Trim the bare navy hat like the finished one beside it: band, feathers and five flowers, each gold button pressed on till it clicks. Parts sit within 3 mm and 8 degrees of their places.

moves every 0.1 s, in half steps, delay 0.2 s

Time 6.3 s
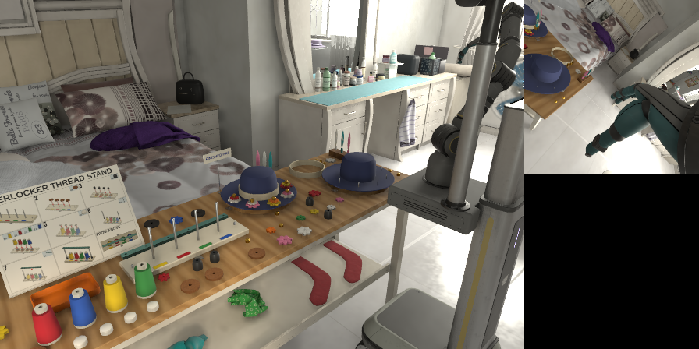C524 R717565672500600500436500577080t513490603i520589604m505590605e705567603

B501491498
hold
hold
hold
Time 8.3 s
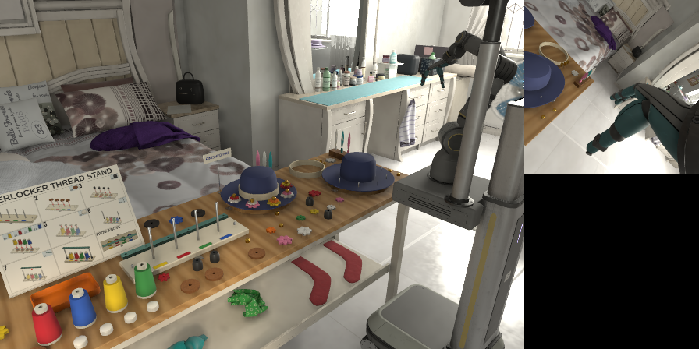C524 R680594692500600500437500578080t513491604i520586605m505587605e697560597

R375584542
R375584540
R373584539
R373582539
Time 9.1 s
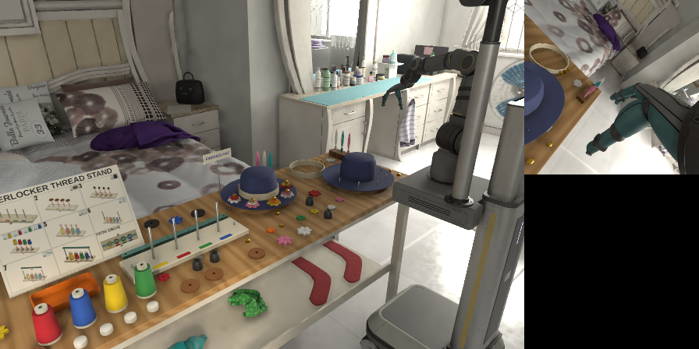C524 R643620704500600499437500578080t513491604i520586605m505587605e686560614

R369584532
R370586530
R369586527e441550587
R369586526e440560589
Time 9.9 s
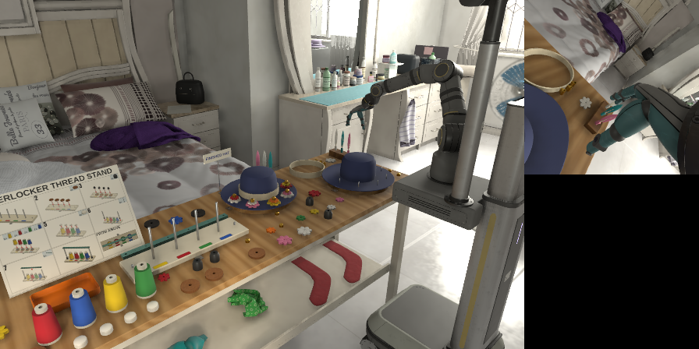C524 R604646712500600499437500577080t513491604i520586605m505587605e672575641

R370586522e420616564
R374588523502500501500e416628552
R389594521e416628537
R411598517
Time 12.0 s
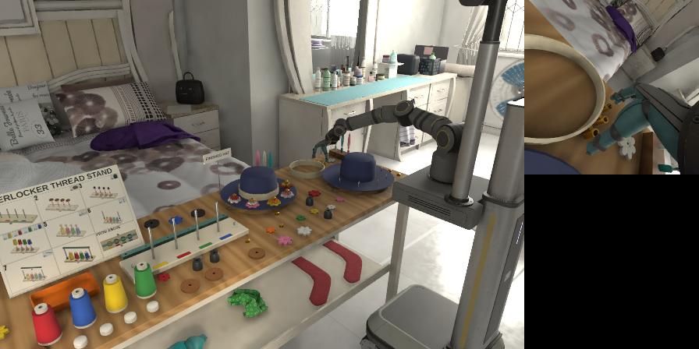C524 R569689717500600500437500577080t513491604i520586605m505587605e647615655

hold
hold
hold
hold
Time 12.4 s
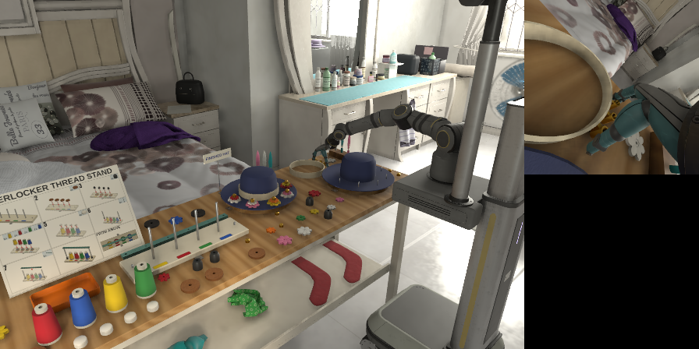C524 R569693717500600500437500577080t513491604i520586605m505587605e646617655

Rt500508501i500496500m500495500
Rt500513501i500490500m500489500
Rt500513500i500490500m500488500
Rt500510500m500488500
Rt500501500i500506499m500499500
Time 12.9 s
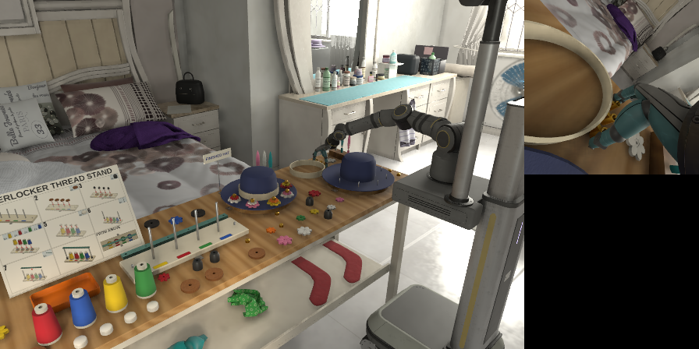C524 R569693717500600500437500577065t513501605i520577606m505580605e646617655

Rt500508501i500504501m500497500
Rt500515501i500499501m500494500
Rt500516500i500494501m500492499
Rt500515500i500493500m500489499
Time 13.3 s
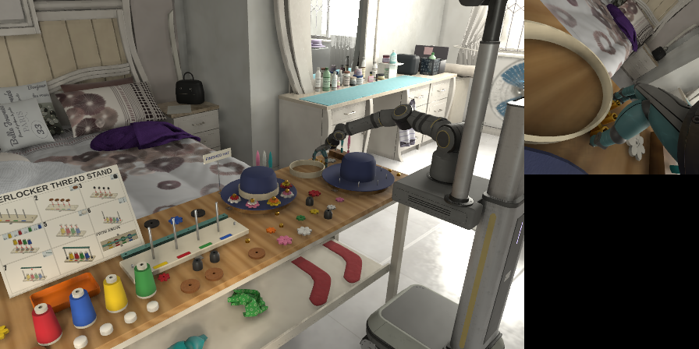C524 R569693717500600500437500577065t513503605i520581606m505580605e646617655

Ri499496500
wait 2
R500478500
R500454500
R500418500
R500392500
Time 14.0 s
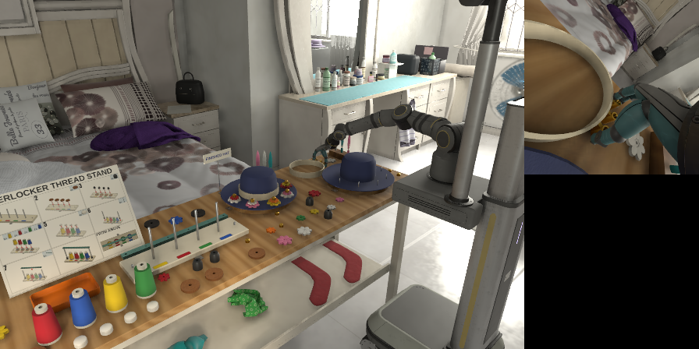C524 R569692717500600500437500577063t513503605i520578606m505580605e646616655

R501370498
R502360499
R501354498
R502352499
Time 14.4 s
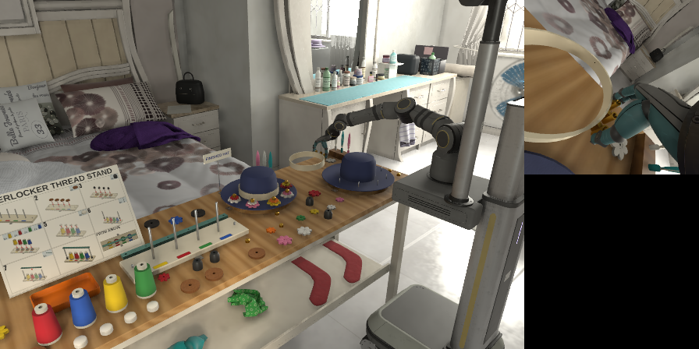C524 R569676717500600500437500577062t513503605i520578606m504580605e649606654

R500350500
R502352501
R500360500
R501372498t499515499m501489499
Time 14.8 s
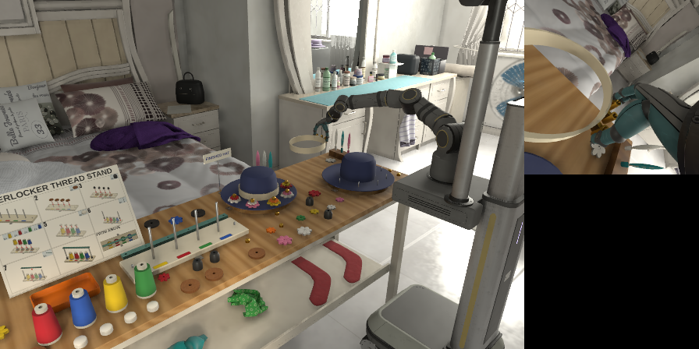C524 R569653717500600500437500577062t513503605i520578606m504580605e651598652

R501394498
R501420498
R502452501
hold
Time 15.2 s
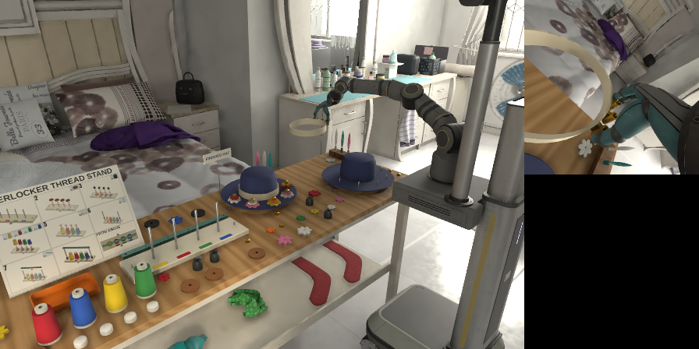C524 R569634717500600500436500577062t513503605i520578606m504580605e649594650

hold
hold
hold
hold
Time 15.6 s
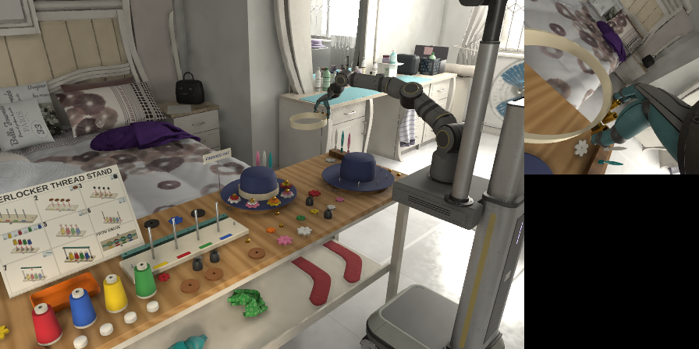C524 R569630717500600500436500577062t512503605i520578606m504580605e648593649

R502498501
R504494499
R510486501500498500500
R520476502500496500500
R531464501500492500500
R542452500500490500500
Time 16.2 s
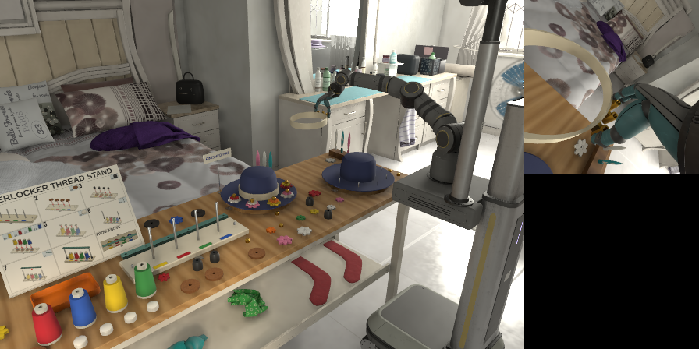C524 R570629717500600500436500577062t512503605i520578606m504580605e649593649

R552438495500486500500
R563424492500484500500
R574412484500480500500
R584398477498476499500
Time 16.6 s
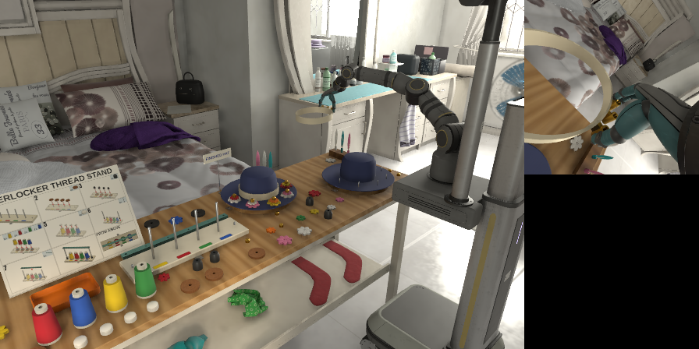C524 R577620717500600500431500573062t512503605i520578606m504580605e656588649

R594388465498470499500e577464487
R600382451498466499500e583464481
R607380436500462500500
R608384419500458500500m502488500
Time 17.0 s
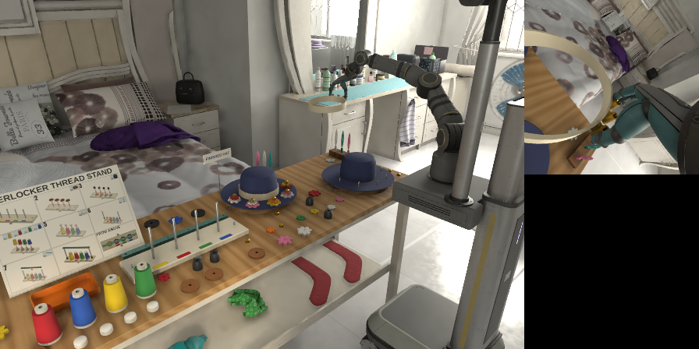C524 R592602711500600500420500560062t512504605i520578606m504580605e667582647

R606396404500454500500
R600414390498450499500
R592436379498446499500e595472447
R583462375498442499500e594476438
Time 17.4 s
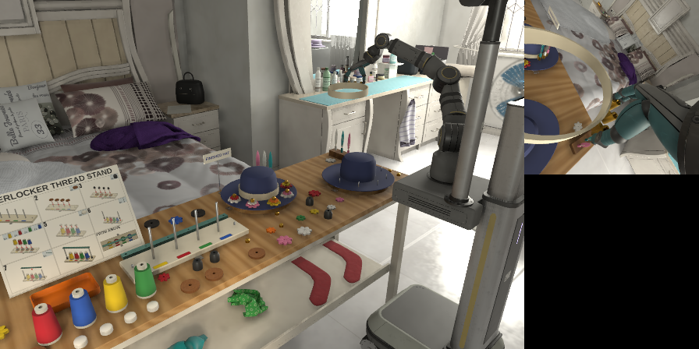C524 R607588699500600501410499543062t512504605i520578606m505580605e682576642

R576492372498438499500e592478429
R569524374498432499500e584478421
R560546384498434499500e562466406
R542550408496446499500e520446391
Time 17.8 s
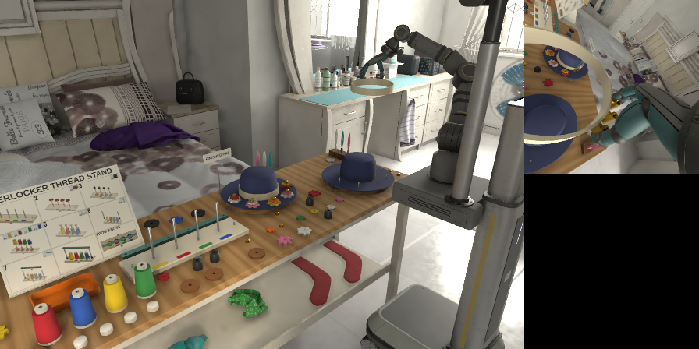C524 R619584680500600501401499512062t512504605i520578606m505580605e697572632

R518540439496464499500e471430387
R496530465e428424393
R482524484e398432403
R477524493e382446414
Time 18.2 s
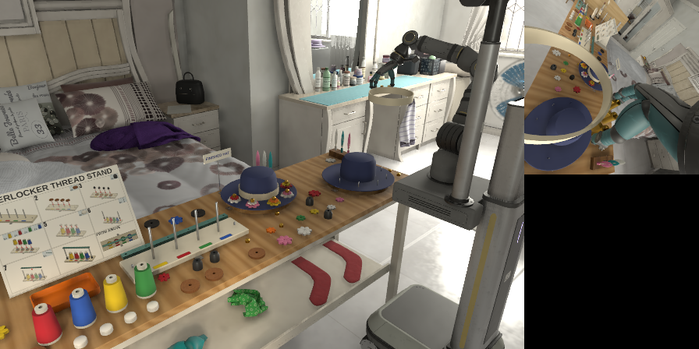C524 R624590668500600501401500488062t512504605i520578606m505580605e697563615

R477524499e385462432
R478528504e399478453
R477532506e421488472
R477538508t501515500i498497500m501488499e439496486
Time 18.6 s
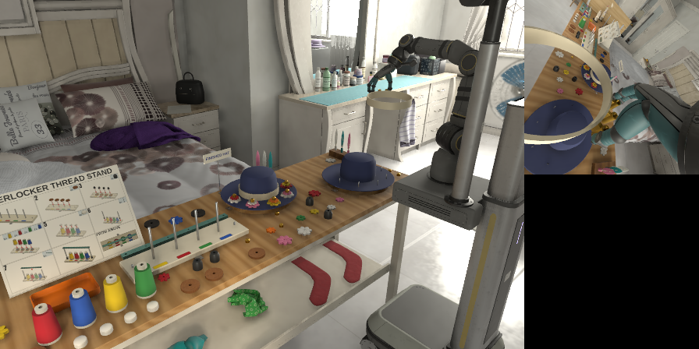C524 R620594667500600501401500487062t512504605i520578606m505580605e680556603

R476542512498502499500e453498496
R476548516
R476552518500504500500
R477556522499504502500
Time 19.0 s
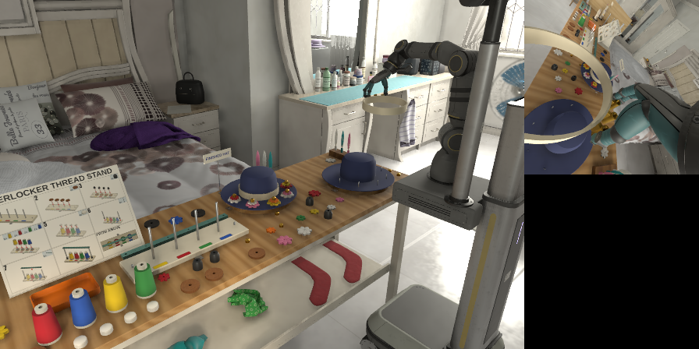C524 R617600668500600500401500487062t513503605i520577606m505580605e671555602

R478560525499506502500e480504519
R479562527500508500500e482506524
R482564532500510500500e491506529
R483568535500512500500e494508534
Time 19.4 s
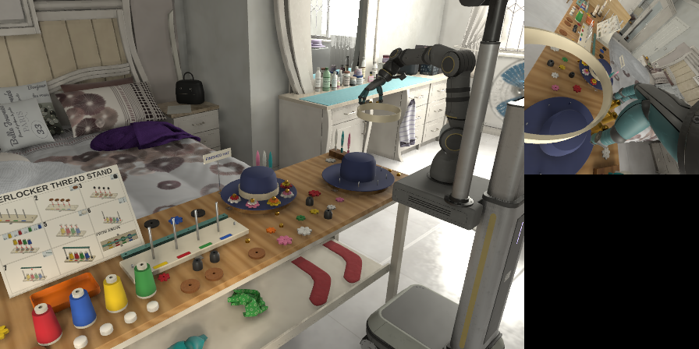C524 R613609671500600500401500490062t513503605i520577606m505580605e667556604

R487564538500514500500e496508534
R490560539500514500500e500508535
R492554539500516500500e504508537
R496548541499518502500e508508536
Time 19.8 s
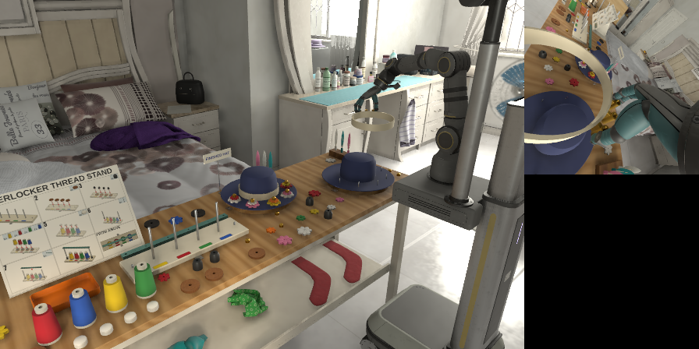C524 R611619676500600500400500497062t513503605i520577606m505580605e666557609

R498542541499520502500e511510534
R501536544499522502500e513510533
R503530545500522500500e516510532
R507524546500524500500e516510530
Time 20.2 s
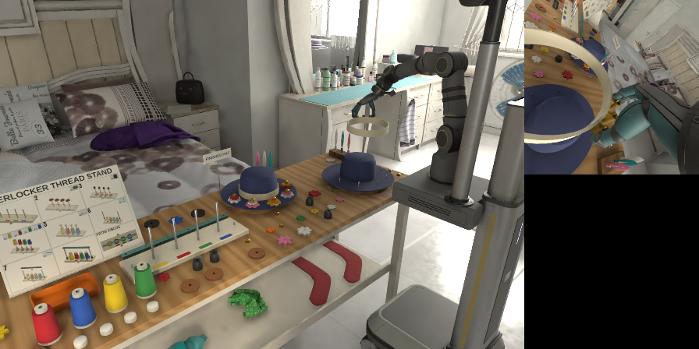C524 R611627683500600500400500508062t513503605i520577606m505580605e667559615

R508516544500522500500e517508526
R511512541500522500500e516508524
R512506537500520500500e513508519
R511502533500518500500e511506514
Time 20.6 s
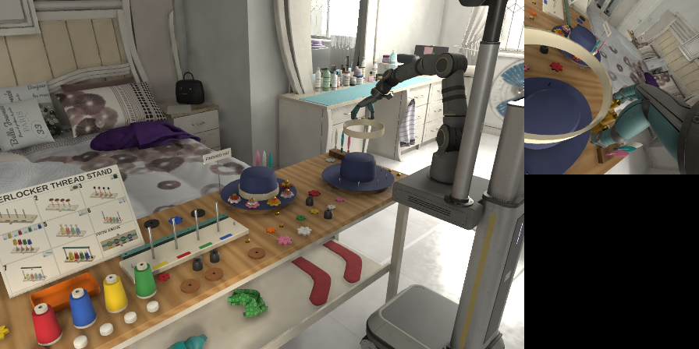C524 R611629689500600500402500519062t513503605i520577606m505580605e669560620

R508500523e508504509
R504500514502506501500
hold
hold
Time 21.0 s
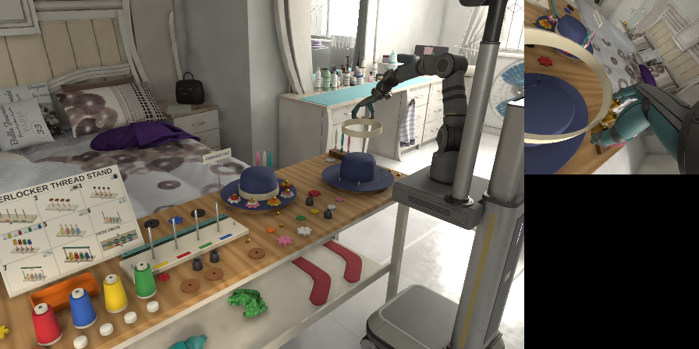C524 R613630693500600500404500526062t513503605i520577606m505580605e671561622

hold
R500518500
R500540500498500499500
R500572500
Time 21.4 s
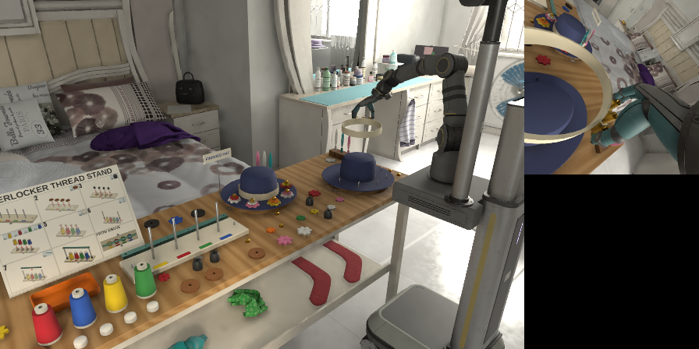C524 R613630694500600501404500527062t513503605i520577606m505580605e671561622

R500594500
R500606500
R500606500
R500590500
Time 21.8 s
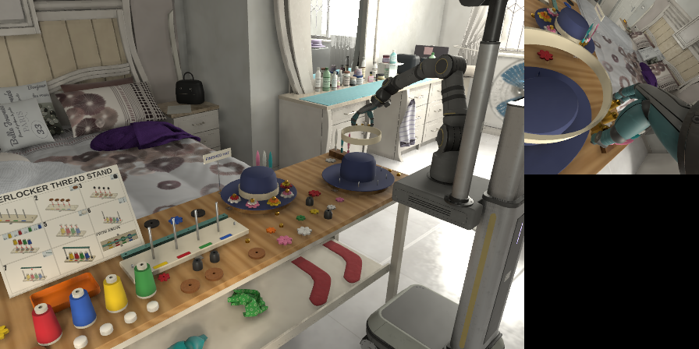C524 R613643694500600500404500527062t513503605i520577606m505580605e671563627

R500568500
R500542500
hold
hold
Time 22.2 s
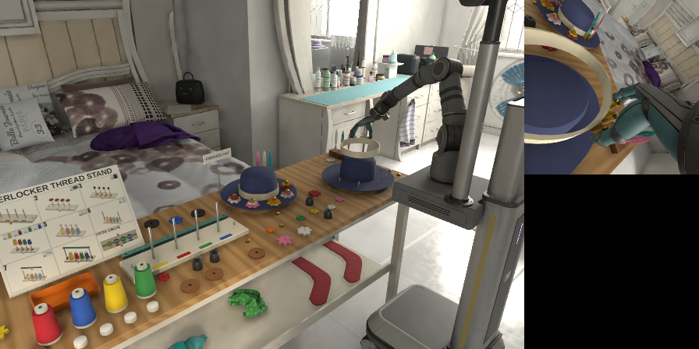C524 R613655694500600500404500527062t513503605i520577606m505580605e672567632

hold
R500500500
hold
R500502500
R500514500500502500500
R500530500
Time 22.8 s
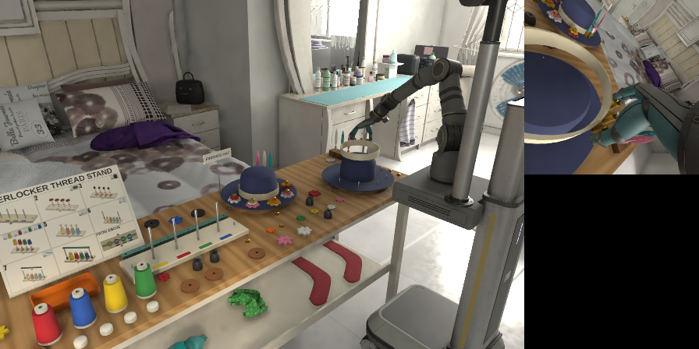C524 R613656694500600500404500527062t513503605i520577606m505580605e672567633

R498548499
R500562500
R500570500
R500572500
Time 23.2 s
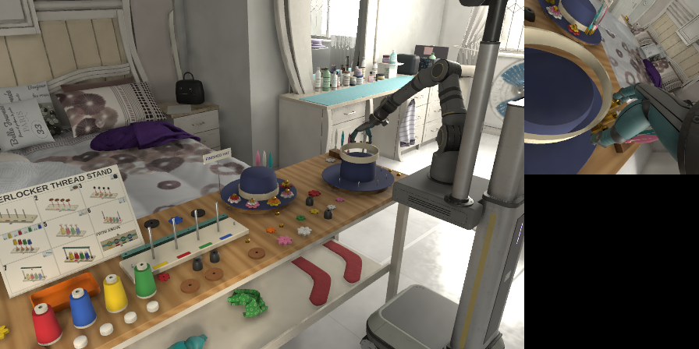C524 R613662694500600500404500527062t513503605i520577606m505580605e672569636

R500574500
R500572500
R500570500
R500562500
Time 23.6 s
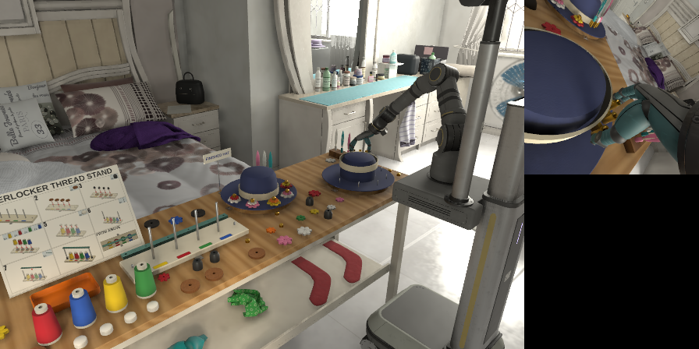C524 R613674694500600500404500527062t513503605i520577606m505580605e674575642

R500550500
R500538500
R500524500
hold
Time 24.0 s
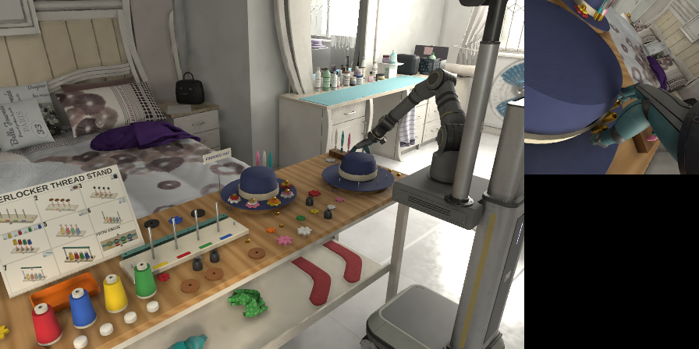C524 R613682694500600500404500527062t513503605i520577606m505580605e675581647

hold
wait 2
R500500500t501511500i498499500m501492500
R498504499500498500500t501508500i498501500m501494500
R498508499t500506500i498502500
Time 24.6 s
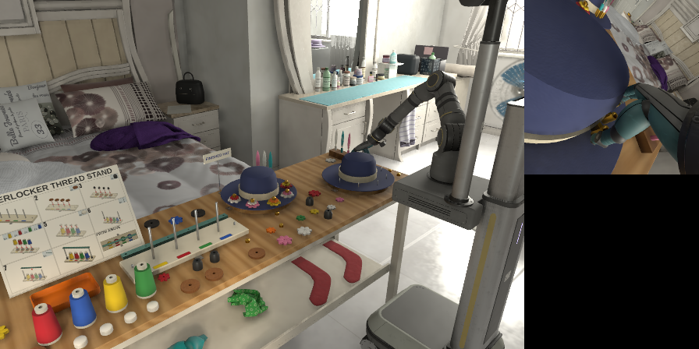C524 R613684694500600500404500528063t513503605i520577606m505580605e675582647

R498512499t500504500i499502500m501495500
R498510499t499503500
Rt499502500m501496500
R500502500i500501500
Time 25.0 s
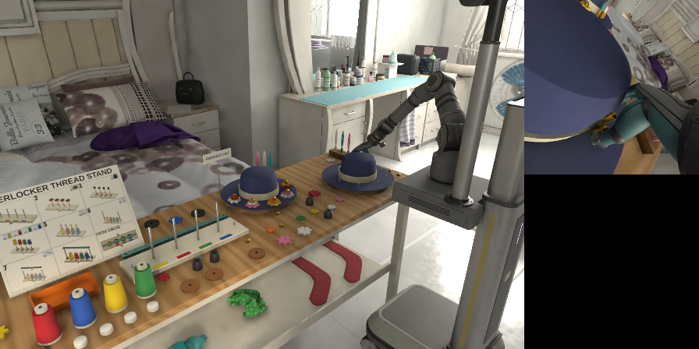C524 R613685694500600500404500527065t513502605i519580606m506580605e675583648

hold
Rt500502501m500497500
Rt499502500i501500500
hold
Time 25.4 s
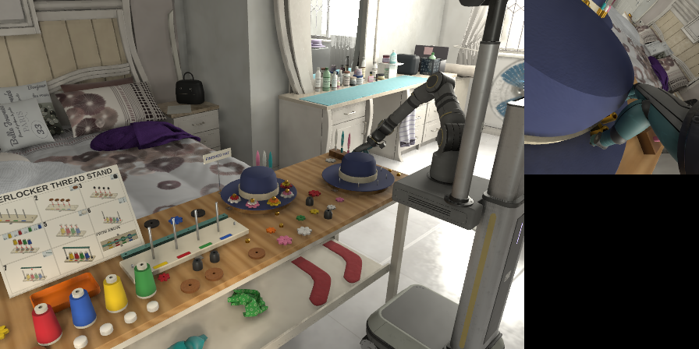C524 R613686693500600500404500527067t513501605i520581606m506580605e675583648

R499500502500498500500
Rt500502500
R498500501500496500500
R498500501
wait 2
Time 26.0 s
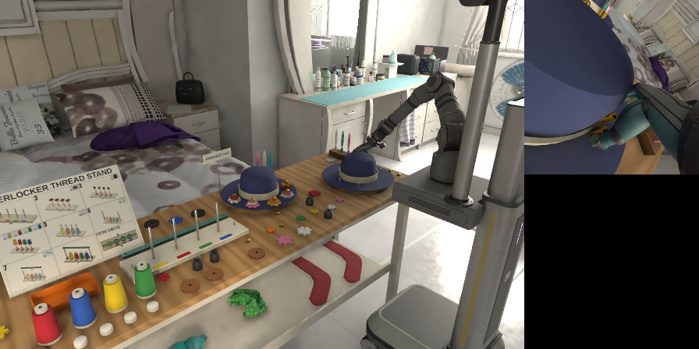C524 R612686694500600500403500525067t513501604i520581606m506580605e675584649

hold
Rt500501500m500499500
Rt500501500m500500501
Rt500499500i500501500m500501500
Rt500498500i500502500m500502500
Rt500497500i500503500m500502500
Rt500497500i500503500m500503500
Rt500491499i500505499m500508500
hold
Rt500494499i500503499
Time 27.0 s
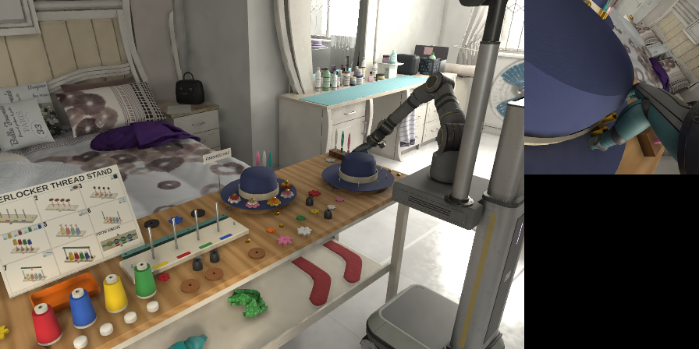C524 R612686694500600500403500525077t513495604i520586605m506585606e675584649

Rm499502500
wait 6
R500478500
R500456500
R500436500
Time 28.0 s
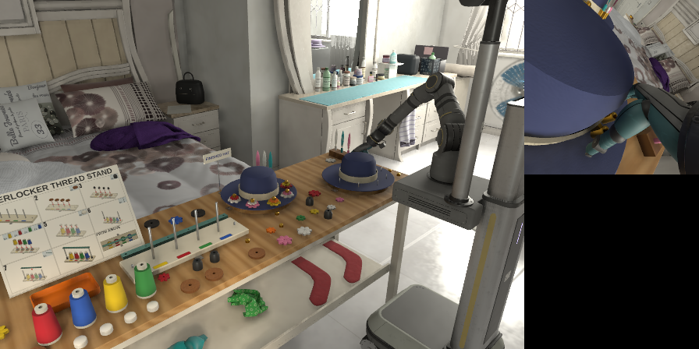C524 R612686694500600500403500525080t513490603i520589604m505590606e675583648

R500432500
R500450500
R502470501
hold
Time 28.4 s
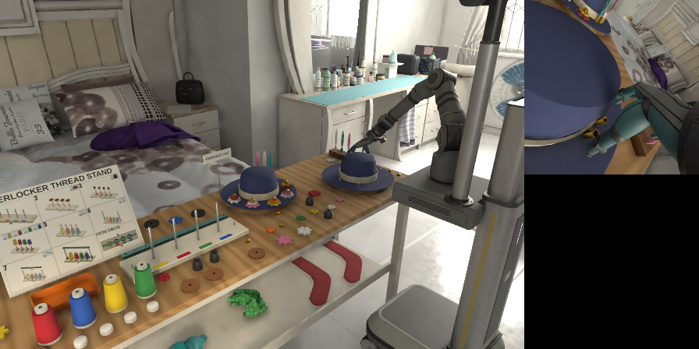C524 R612677694500600500403500525080t513490603i520589604m505590606e674577644

hold
hold
hold
R500482500
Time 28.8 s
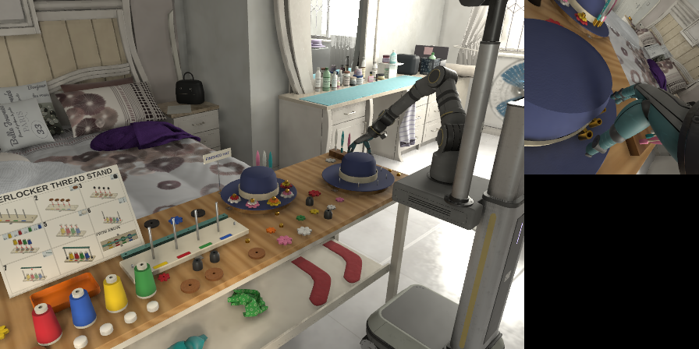C524 R612675694500600500403500525080t513490603i520589604m505590606e674576643

R500466500t500507502i500497501m500497500
R500456500t500513501i500492501m500491500
R500458500t500515501i500488501m500488500
R500470500t500511500i500489500m500489500
R499482502t500510500i500490500m500489500
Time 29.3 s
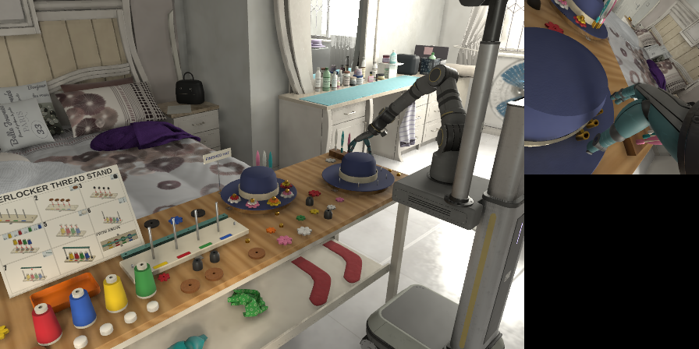C524 R612669694500600500403500525068t513501605i520580606m505582606e673573640

Rt500512500i500490500m500488500
Rt500512500i500490500m500488500
Rt500511500i500490500m500488500
Rt500510500i500488500m500487500
